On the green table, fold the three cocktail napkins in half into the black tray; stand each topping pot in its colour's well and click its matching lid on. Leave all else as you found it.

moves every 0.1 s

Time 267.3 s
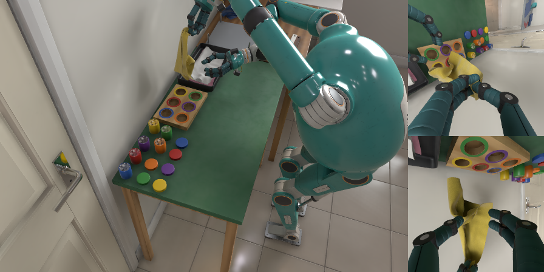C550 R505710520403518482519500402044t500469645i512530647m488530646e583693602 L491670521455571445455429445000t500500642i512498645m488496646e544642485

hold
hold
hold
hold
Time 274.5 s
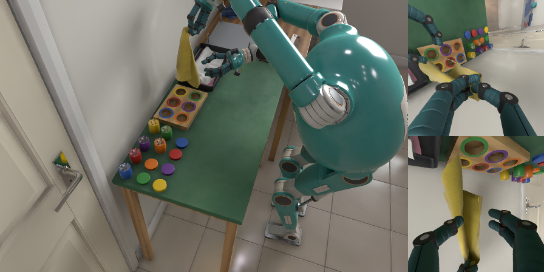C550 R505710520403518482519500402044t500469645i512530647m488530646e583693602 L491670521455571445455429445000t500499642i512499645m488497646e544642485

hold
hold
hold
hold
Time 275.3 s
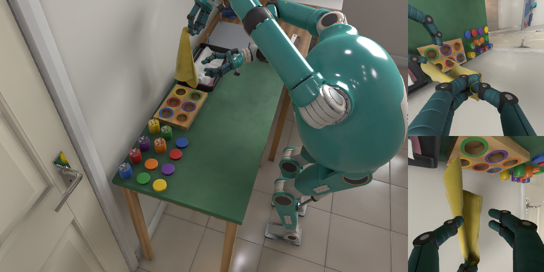C550 R505710520403518482519500402044t500469645i512530647m488530646e583693602 L491670521455571445455429445000t500499641i512498645m488497646e544642485

hold
hold
hold
hold
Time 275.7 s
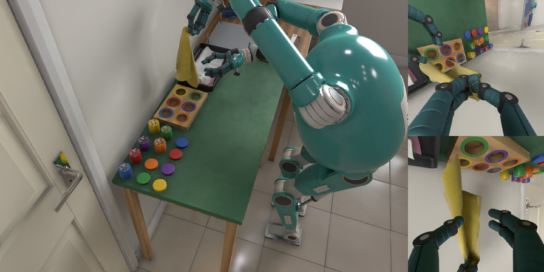C550 R505710520403518482519500402044t500469645i512530647m488530646e583693602 L491670521455571445455429445000t500499641i512498645m488497646e544642485

hold
hold
hold
hold
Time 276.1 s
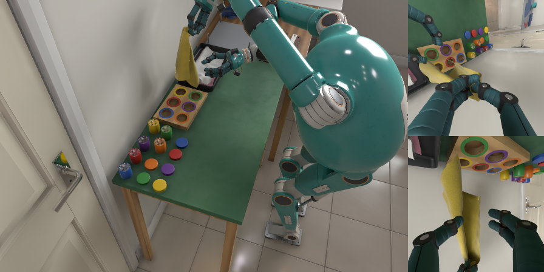C550 R505710520403518482519500402044t500469645i512530647m488530646e583693602 L491670521455571445455429445000t500499641i512498645m488498646e544642485

hold
hold
hold
hold
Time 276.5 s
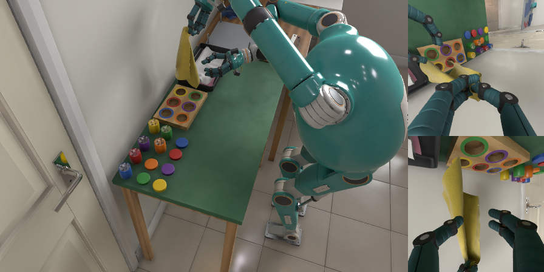C550 R505710520403518482519500402044t500469645i512530647m488530646e583693602 L491670521455571445455429445000t500499641i512498645m488498646e544642485

hold
hold
hold
hold
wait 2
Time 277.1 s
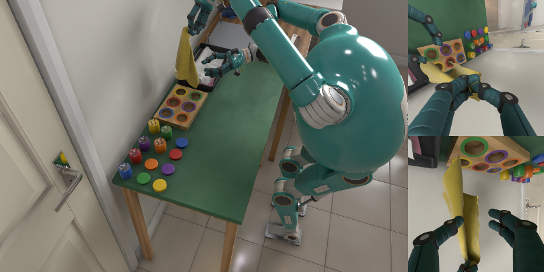C550 R505710520403518482519500402044t500469645i512530647m488530646e583693602 L491670521455571445455429445000t500499641i512498645m488498646e544642485

hold
hold
hold
hold
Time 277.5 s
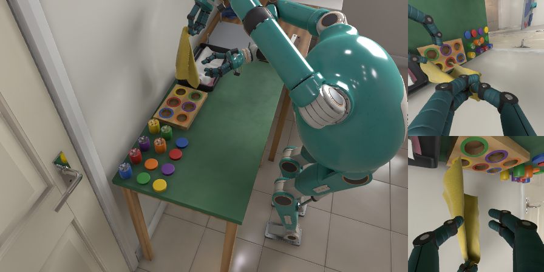C550 R505710520403518482519500402044t500469645i512530647m488530646e583693602 L491670521455571445455429445000t500499641i512498645m488498646e544642485

hold
hold
hold
hold
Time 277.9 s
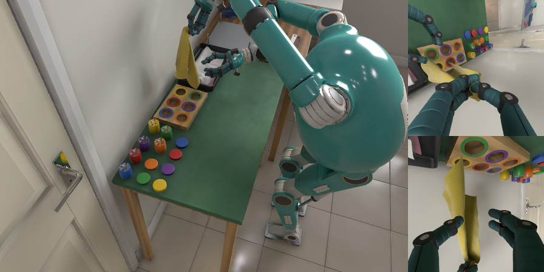C550 R505710520403518482519500402044t500469645i512530647m488530646e583693602 L491670521455571445455429445000t500499641i512498645m488498646e544642485

hold
hold
hold
hold
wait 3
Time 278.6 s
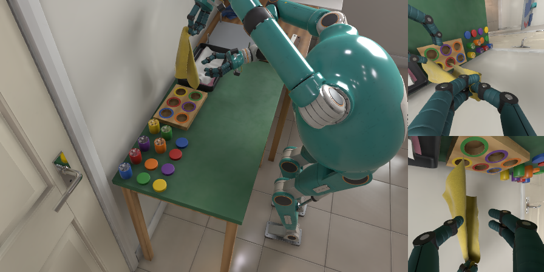C550 R505710520403518482519500402044t500469645i512530647m488530646e583693602 L491670521455571445455429445000t500499641i512498645m488498646e544642485

hold
hold
hold
hold
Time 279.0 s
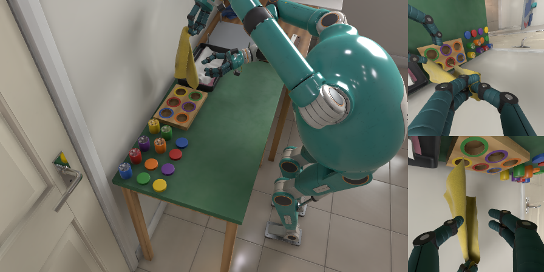C550 R505710520403518482519500402044t500469645i512530647m488530646e583693602 L491670521455571445455429445000t500499641i512498645m488498646e544642485

hold
hold
hold
hold
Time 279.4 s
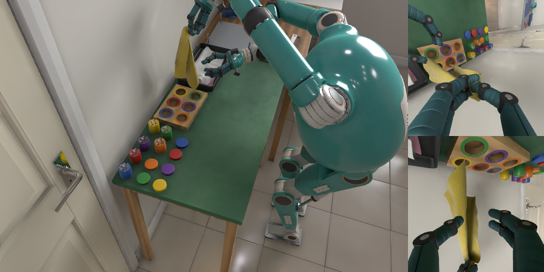C550 R505710520403518482519500402044t500469645i512530647m488530646e583693602 L491670521455571445455429445000t500499641i512498645m488498646e544642485

hold
hold
hold
hold
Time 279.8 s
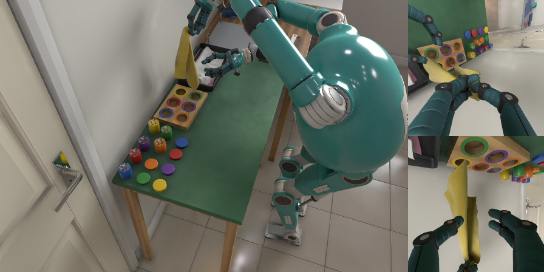C550 R505710520403518482519500402044t500469645i512530647m488530646e583693602 L491670521455571445455429445000t500499641i512498645m488498646e544642485

hold
hold
hold
hold
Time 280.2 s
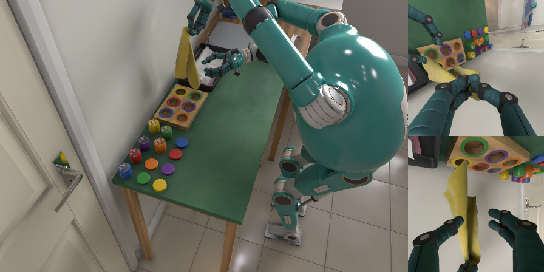C550 R505710520403518482519500402044t500469645i512530647m488530646e583693602 L491670521455571445455429445000t500499641i512498645m488498646e544642485

hold
hold
hold
hold
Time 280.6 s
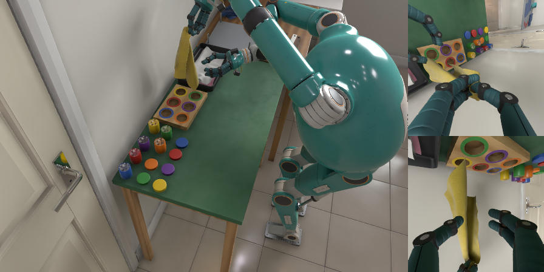C550 R505710520403518482519500402044t500469645i512530647m488530646e583693602 L491670521455571445455429445000t500499641i512498645m488498646e544642485

hold
hold
hold
hold
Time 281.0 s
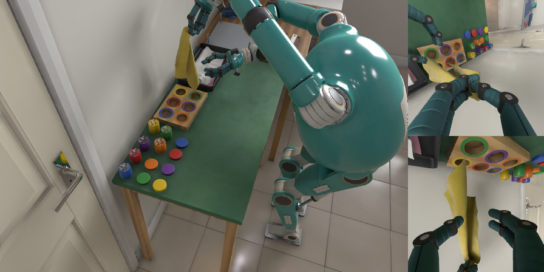C550 R505710520403518482519500402044t500469645i512530647m488530646e583693602 L491670521455571445455429445000t500499641i512498645m488498646e544642485

hold
hold
hold
hold
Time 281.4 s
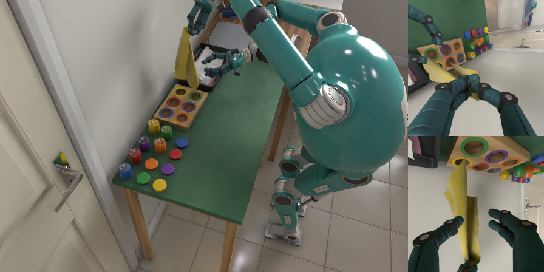C550 R505710520403518482519500402044t500469645i512530647m488530646e583693602 L491670521455571445455429445000t500499641i512498645m488498646e544642485

hold
hold
hold
hold
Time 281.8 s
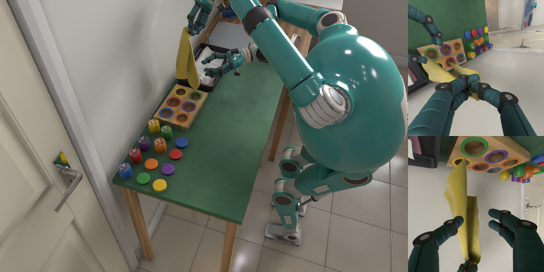C550 R505710520403518482519500402044t500469645i512530647m488530646e583693602 L491670521455571445455429445000t500499641i512498645m488498646e544642485

hold
hold
hold
hold
hold
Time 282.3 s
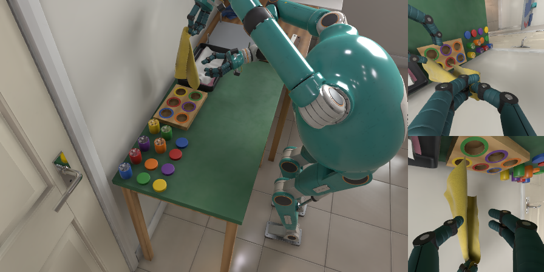C550 R505710520403518482519500402044t500469645i512530647m488530646e583693602 L491670521455571445455429445000t500499641i512498645m488498646e544642485

hold
hold
hold
hold
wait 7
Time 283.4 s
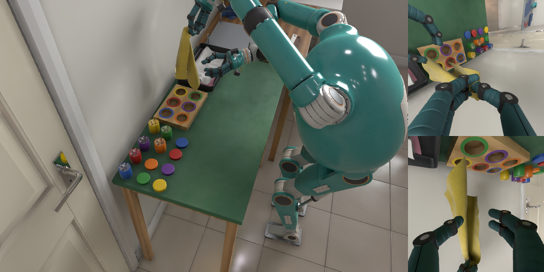C550 R505710520403518482519500402044t500469645i512530647m488530646e583693602 L491670521455571446455429445000t500498641i512498645m488498646e544642485

hold
hold
hold
hold
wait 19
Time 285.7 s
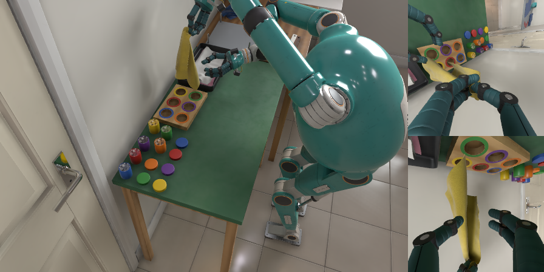C550 R505710520403518482519500402044t500469645i512530647m488530646e583693602 L491670521455571445455429445000t500498641i512498645m488497646e544642485

hold
hold
hold
hold
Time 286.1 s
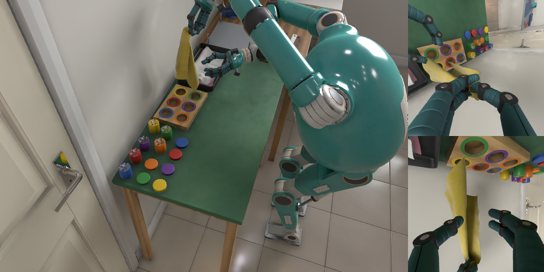C550 R505710520403518482519500402044t500469645i512530647m488530646e583693602 L491670521455571445455429445000t500498641i512498645m488497646e544642485

hold
hold
hold
hold
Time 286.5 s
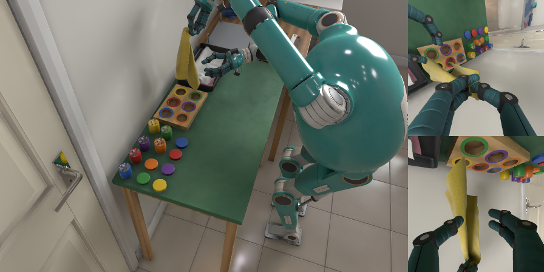C550 R505710520403518482519500402044t500469645i512530647m488530646e583693602 L491670521455571445455429445000t500498641i512498645m488497646e544642485

hold
hold
hold
hold
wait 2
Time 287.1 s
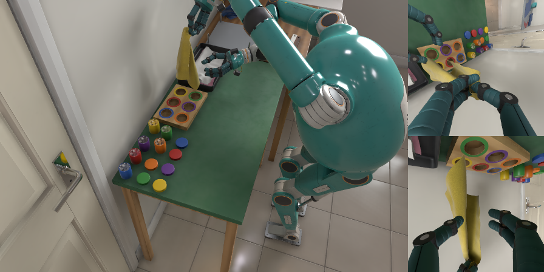C550 R505710520403518482519500402044t500469645i512530647m488530646e583693602 L491670521455571445455429445000t500498641i512498645m488497646e544642485

hold
hold
hold
R499501500t500501500i500499500m500499500
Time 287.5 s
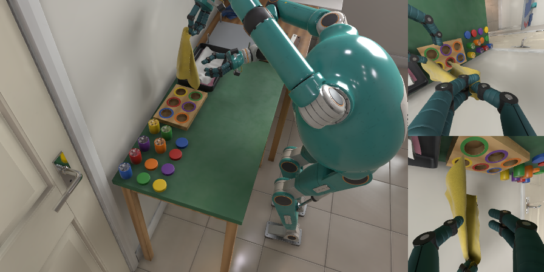C550 R505710520403518482519500402044t500469645i512530647m488530646e583693602 L491670521455571445455429445000t500498641i512498645m488497646e544642485

R498502499500502500500t500509500i500490500m500491500
R497504497500503500500t500512500i500488500m500488500
R495506495500504500500t500503499i500497499m500498499
R493506495500506500500t500514495i500489496m500489497
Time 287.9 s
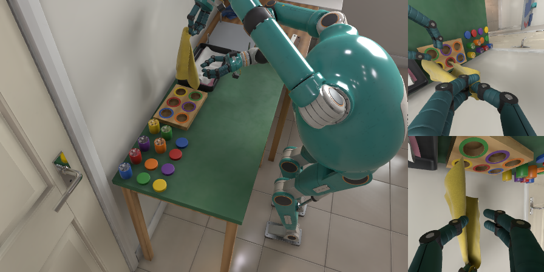C550 R503712518402518487514500401027t500478645i512522646m488522646e580696599 L491670521455571445455429445000t500498641i512498645m488497646e544642485

R492506495500507500500t500502500i500498500m500498500
R492507495500507500500t500513496i500489498m500490498
R491507495500507500500t500497503i500501502m500501502
R490506495500507500500t500505499i500496499m500495499 L500500500500500499500
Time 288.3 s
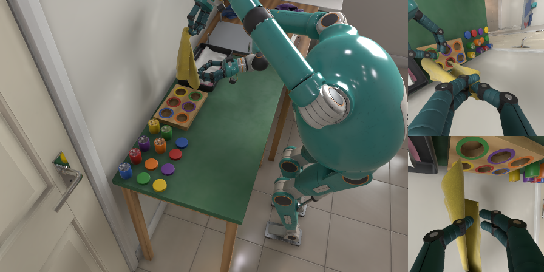C550 R499715516402518497503500400013t500486644i512515646m488516646e574701592 L491670521455571445455429445000t500498641i512498645m488497646e544642485

R489505496500507500500t500494502i500504501m500503501
R489505496500506500500i500503501m500502501
R489504497
R489503498t500498501
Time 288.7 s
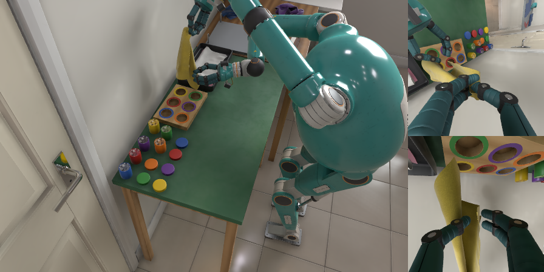C550 R494717515402518504496500400019t500482645i512517646m488518647e569705586 L491670521456571445455430445000t500498641i512498645m488497646e544642485

R489502499
R489502499e495497497
R489502499e496496497
R490501500
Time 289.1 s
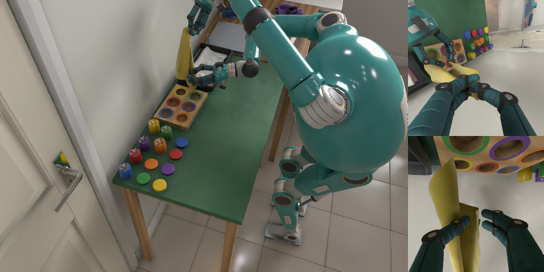C550 R489717515402518504496500400020t500481645i512518647m488518647e568704585 L491670521455571445455430445000t500498641i512498645m488497646e544643485

R492500501
R494501500500500500500
R496500500
hold
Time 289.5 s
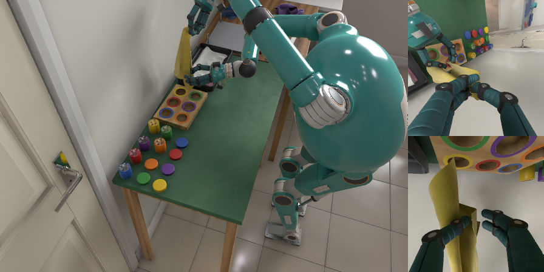C550 R487718515402517504496500400020t500481645i512518647m488518647e567704584 L491670521456571445455430445000t500498641i512498645m488497646e544642485

hold
hold
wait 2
Rt500505500i500495500m500495500
hold
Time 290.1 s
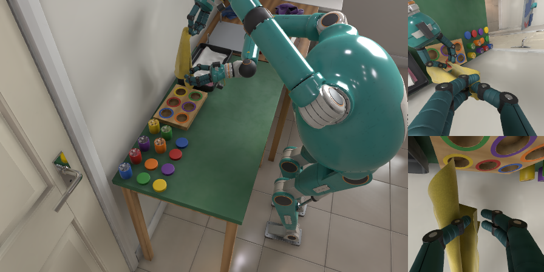C550 R487718515402517504496500400015t500483645i512516647m488516647e567704584 L491670521455571445455430445000t500498641i512498645m488497646e544642485

Rt500505500i500495500m500495500
Rt500505500i500495500m500495500
Rt500505500i500495500m500495500
Rt500505500i500495500m500495500
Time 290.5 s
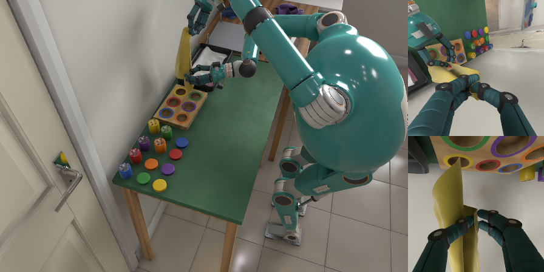C550 R487718515402517504496500400003t500490645i512510647m488510647e567704584 L491670521455571445455430445000t500498641i512498645m488497646e544642485

Rt500505500i500495500m500494500
Rt500505500i500495500m500494500
Rt500505500i500495500m500494500
Rt500505500i500494500m500494500
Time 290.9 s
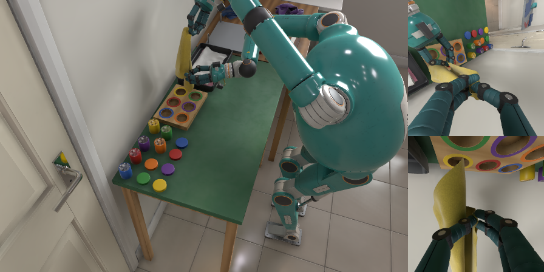C550 R487718515402517504496500400000t500493646i512506648m488505648e567704584 L491670521455571445455430445000t500498641i512498645m488497646e544642485

Rt500505498i500496498m500495498
Rt500519490i500485493m500484492
Rt500530481i500476487m500475486
Rt500533477i500473484m500472483
hold
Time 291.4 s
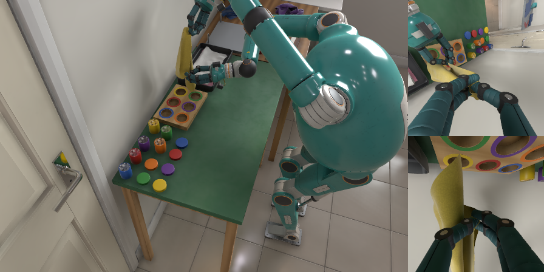C550 R487718515402518504496500400000t500498645i512499646m488503647e567704584 L491670521455571445455430445000t500498641i512498645m488497646e544642485

hold
Rt500529479i500480487
hold
hold
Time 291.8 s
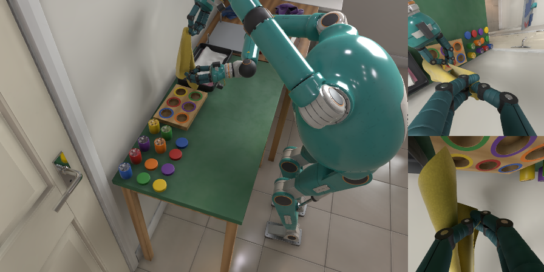C550 R487718515402517504496500400000t500498645i512498645m488503647e567704584 L491670521456571445455430445000t500498641i512498645m488497646e544642485

hold
hold
hold
hold
